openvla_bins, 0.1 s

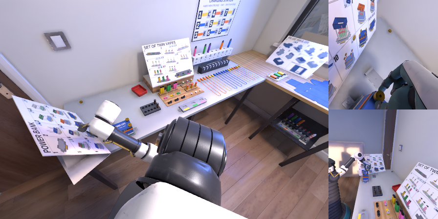R -302 88 643, -3 66 75, -70 -55 46, 7, tips 12 31 125, 17 60 125, 7 45 71, -10 42 63, -22 40 57. Base. Head -69 47. Camera 647, 3 -67 -74

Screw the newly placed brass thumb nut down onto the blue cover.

128 128 128 128 128 128 33 128 125 128 128 131 128 128 128 128 128 128 128 128 128 128 128 128 128 128 128
